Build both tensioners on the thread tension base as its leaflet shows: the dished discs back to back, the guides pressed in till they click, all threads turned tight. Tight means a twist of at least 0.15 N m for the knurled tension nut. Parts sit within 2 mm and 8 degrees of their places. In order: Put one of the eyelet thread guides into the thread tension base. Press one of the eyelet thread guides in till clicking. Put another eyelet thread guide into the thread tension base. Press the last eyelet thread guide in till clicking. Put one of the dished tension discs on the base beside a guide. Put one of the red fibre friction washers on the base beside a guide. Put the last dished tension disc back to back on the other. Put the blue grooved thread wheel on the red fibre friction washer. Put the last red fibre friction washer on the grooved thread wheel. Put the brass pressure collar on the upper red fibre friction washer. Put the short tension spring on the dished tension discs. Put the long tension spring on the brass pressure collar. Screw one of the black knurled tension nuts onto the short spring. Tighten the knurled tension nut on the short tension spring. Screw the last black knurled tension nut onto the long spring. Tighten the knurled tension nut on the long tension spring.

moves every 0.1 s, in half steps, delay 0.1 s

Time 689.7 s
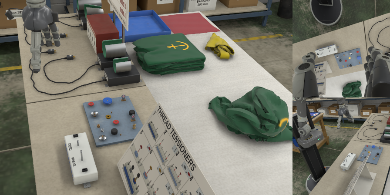C536 R415661526500600500500500600152t500408676i530590678m500590678r470590678e338577466

hold
B504500500
B515500500
B529500500
B542500500
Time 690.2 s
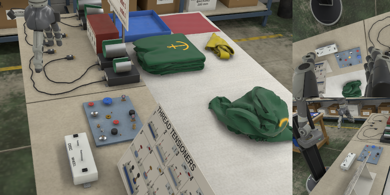C536 R419660526500600500500500600152t500408676i530590678m500590678r470590678e341577466

B551500500
B556500500
B558500500
B556500500
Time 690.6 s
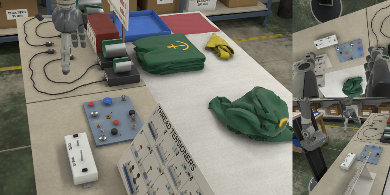C536 R443661526500600500500500600152t500408676i530590678m500590678r470590678e362577466

B548500500
B538500500
B525500500
B512500500
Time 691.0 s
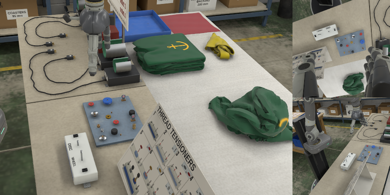C536 R463661526500600500500500600152t500408676i530590678m500590678r470590678e384577466

hold
hold
hold
hold
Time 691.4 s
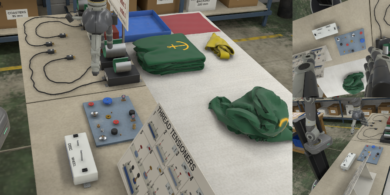C536 R464661526500600500500500600152t500408676i530590678m500590678r470590678e387577466

hold
hold
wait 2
Ri500502499r500502499
Ri500510495r500510495
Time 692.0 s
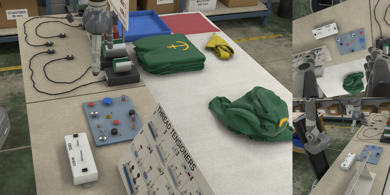C536 R464661526500600500500500600152t500408676i530590678m500590678r470590678e387577466

Ri500520490r500520490
Ri500523487r500523487
Ri500524484r500524484
hold
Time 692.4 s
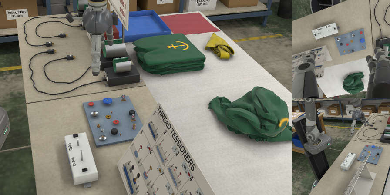C536 R464661526500600500500500600152t500408676i530608669m500590678r470608669e387577466

Ri500509492r500509492
hold
Ri500502498r500502498
R501502503t500508500m500493500
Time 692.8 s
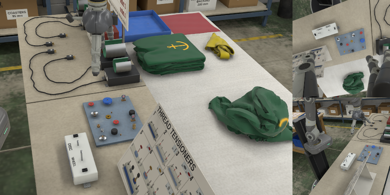C536 R464661526500600500500500600152t500407676i530623658m500590678r470623658e387577466

R502508505t500512500m500488500
R503514511t500511500m500489500
R505520516500498500500t500509499m500490499
R506526522502496501500t500507499m500490499
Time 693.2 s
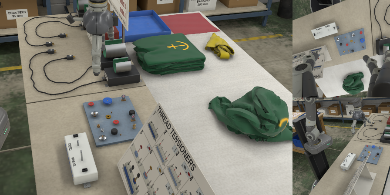C536 R464663527500600500500500600137t500418677i530625656m500579679r470625656e388577467

R508534527503494499500t500507500m500489500
R511540531503494499500t500507500m500488500
R512544536503494499500t500507500m500488500
R515548540503494499500t500508500m500488500
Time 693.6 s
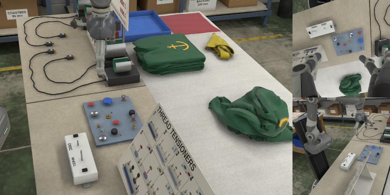C536 R466670533500600501496499600116t500426676i530625656m500566678r470625657e393579471

R514550542503494499500t500508499m500488500
R512550541504492500500t500508499m500488500
R512550541504492500500t500509500m500488500
R515550540503494499500t500509500m500488500
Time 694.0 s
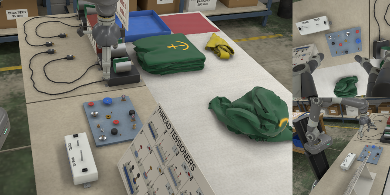C536 R469681542499600502491497600092t500435676i530625657m500551678r470625657e400583477

R514550542503494499500t500510500m500488500
R512552541504492500500t500510500m500488500
R513550539505492498500t500510500m500488500
R513550539504494497500t500512500m500488500
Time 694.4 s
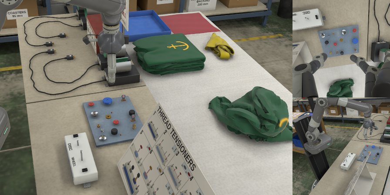C536 R472693552498600504486496599068t500446676i530625657m500537678r470625657e408589483

R512550541503494499500t500512500m500488500
R514550542504492500500t500512500m500488500
R515552540504492500500t500512500m500495500
R513552539503494499500t500512500m500495500
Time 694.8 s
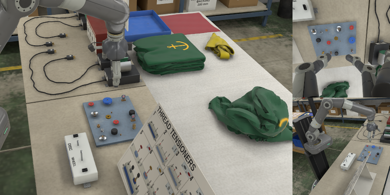C536 R475704561498600506480494598040t500458676i530625657m500522678r470625657e415596490

R513550539503494499500t500512500m500498500
R515550540504492500500t500512500
R513552539504492500500
R513552539504494500500t500505498i500498502m500491497r500498502
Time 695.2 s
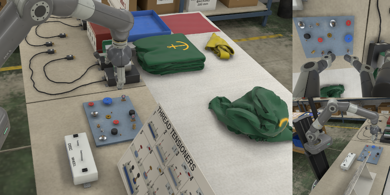C536 R478715570497600508475492597023t500472676i530625657m500518678r470625657e422606497

R512550541504494497500t500503500i500500501m500499500r500500501
R512548536504492497500t500504499i500499501m500496498r500499501
R511544531503494499500t500510497i500495504m500489495r500495504
R509538525502496501500t500500501i500500499m500502501r500500499
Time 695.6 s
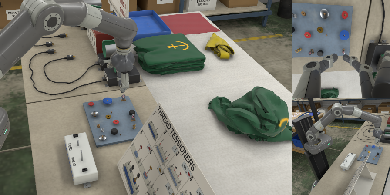C536 R481727579497600509470490595013t500478675i530625657m500514677r470625657e427616503

R506532522503496499500t500503499i500502498m500497499r500502498
R503526515503496499500t500498502i500503497m500509504r500503497
R502518508i500503497m500506502r500503497
R501514503m500506502
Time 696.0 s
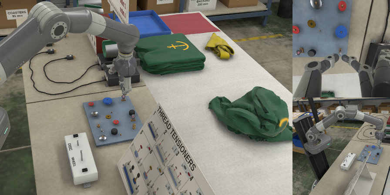C536 R483734584496599510467489594007t500481675i530618662m500511676r470618662e430623507

Ri500504497r500504497
R500500500i500505496r500505496
Ri500505495r500505495
Ri500505496r500505496
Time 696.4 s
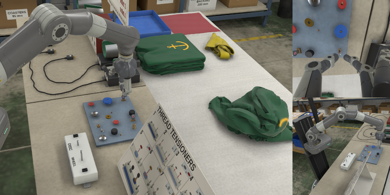C536 R483736584496599510467489594014t500480676i530619662m500517678r470619662e430625507

R500506500i500505496r500505496
R498522499i500505496r500505496
R498532499i500504496r500504496
R499532497
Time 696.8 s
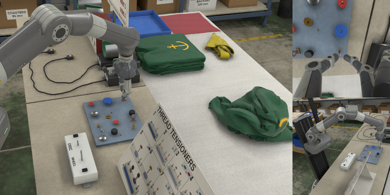C536 R483738584496599511467489594014t500480676i530623658m500517678r470623658e430626508

R501522498t500505500m500495500
hold
R500502500t500506500m500495500
Rt500506500m500495500
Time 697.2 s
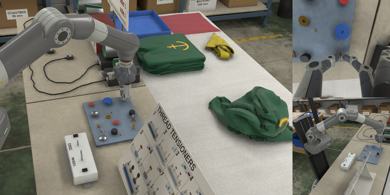C536 R483743584496599510467489594008t500483676i530621660m500514678r470621660e432628508

Rt500505500m500495500
Rt500503500m500498500
Rt500503498i500503497m500494497r500503497
Rt500506496i500499501m500488494r500499501
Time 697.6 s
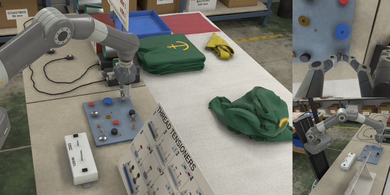C536 R483743584496599511467489594001t500487677i530621660m500511679r470621660e431628508

Rt500509495i500495504m500485492r500495504
R500492500i500493506m500487494r500493506
R500480500i500492506m500487494r500492506
R494468490i500493505r500493505
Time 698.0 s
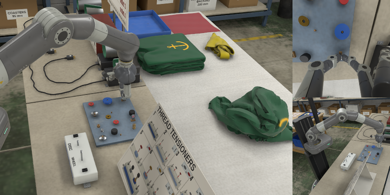C536 R483743584496599510467489594000t500488675i530616664m500509677r470616664e431628508

R482460470
R471458448e476432464
R459464428i500501499r500501499e470422454
R452472417
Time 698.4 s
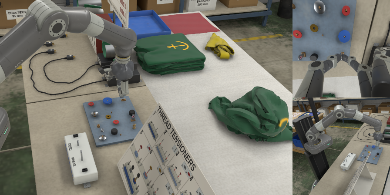C536 R479735578497599511467489594000t500488675i530606671m500509677r470606671e428618503

R450478412
R449482409
R446486410
R448488411
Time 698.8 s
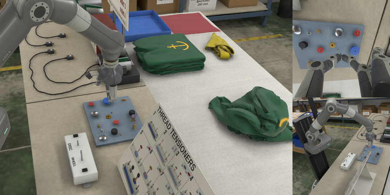C536 R468730558497599511467488594000t500488675i530603673m500509677r470603673e421601490

R449490409
R449490409
R446492410
R448496411
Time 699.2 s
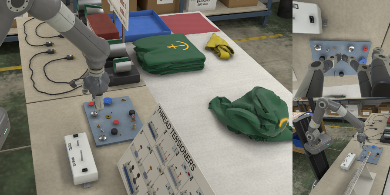C536 R457727538497599511467488594000t500488675i530603673m500509677r470603673e412590478

R448500411
R453506415
R458510427
R469516447
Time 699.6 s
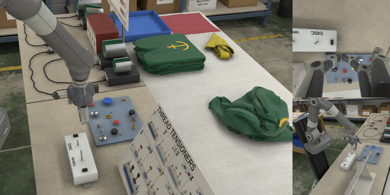C536 R445727519497599511467489594000t500488675i530603673m500509677r470603673e403582468

R484524471499500502500
R493522487
R498512495
hold
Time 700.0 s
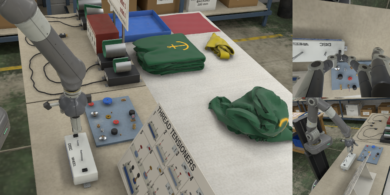C536 R441732511496599511467488594000t500488675i530603673m500509677r470603673e402582465

hold
hold
hold
R500502500
R500506500
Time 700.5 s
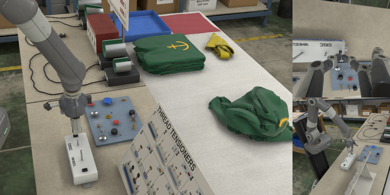C536 R441732511496599511467489594000t500488675i530603673m500509677r470603673e402582465

R500510500
R500510500
R500508500
R500504500
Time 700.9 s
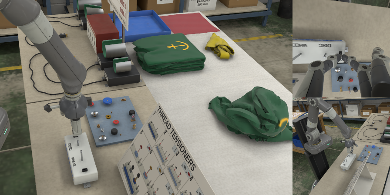C536 R441734511496599511467489594000t500488675i530603673m500509677r470603673e404583466

R500502500
hold
hold
Rt500507498i500504498m500490496r500504498
Rt500502499i500501499m500496499r500501499
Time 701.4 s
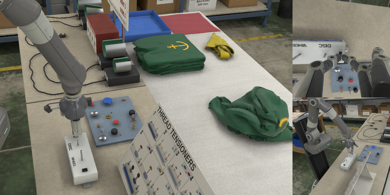C536 R441735511496599511467489594000t500488675i530603673m500509677r470603673e405583466

Rt500499500i500499500m500501500r500499500
R500498500t500498500i500499501m500502500r500499501
R500486500t500497499i500496502m500503499r500496502
R500476500498500499500
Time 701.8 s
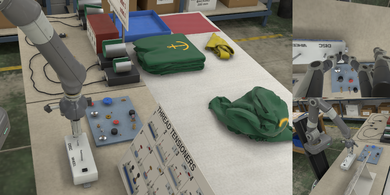C536 R441735511496599511467489594002t500486676i530603673m500512678r470603673e405583466

R498472499t500498500i500501499m500502500r500501499
R498476499498492499500t500503501i500524482m500497501r500524482
R503486499498456499500t500503501m500497501
R502496501498418499500t500504500m500496500e515506497
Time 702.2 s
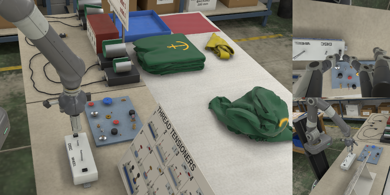C536 R441729511497599510464490593005t500485675i530607670m500513678r470607670e400581465

R502500501500402500500t500505500m500495500
R502500501500398500500t500501500i500502499m500497499r500502499
R502500501499400502500t500504498i500499502m500492497r500499502
R501500503499400502500t500505498i500493506r500493506
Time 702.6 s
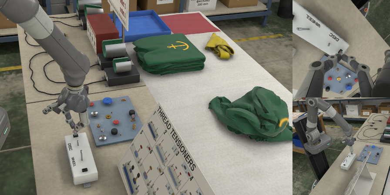C536 R441729511492600505413490548000t500488676i530625657m500509678r470625657e404582463

R501502503500400500500t500503499i500493506m500495498r500493506
R499502502501406498500i500493506r500493506
R499504502500444500500i500493505r500493505
R499510502500482500500i500496503r500496503
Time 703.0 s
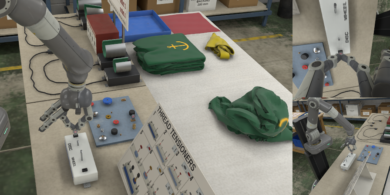C536 R441729511491600498404491474000t500489676i530618662m500508678r470618662e409584461

R500512500i500499501m500496499r500499501
R501512498t500502499i500498501r500498501
R498512499t500504498i500499500m500494497r500499500
R500514500t500508497i500499500m500488495r500499500e505504512
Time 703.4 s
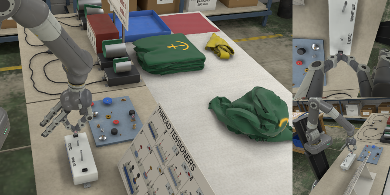C536 R441730511491600497406491466000t500489676i530614666m500508678r470614666e411586462

R501514498t500510496i500493504m500485494r500493504
Rt500509497i500492505m500485494r500492505
Ri500492505r500492505
Ri500492505r500492505
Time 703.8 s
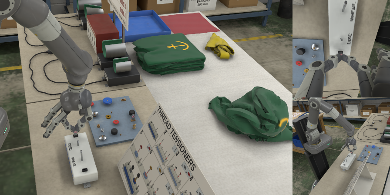C536 R441731511491600497406491466000t500491675i530608669m500509677r470608669e411585463

R500510500i500492504r500492504
R500498500i500492504r500492504
R504484502500502500500t500507497i500496502r500496502
R518478512500514500500t500503498i500505497m500490496r500505497
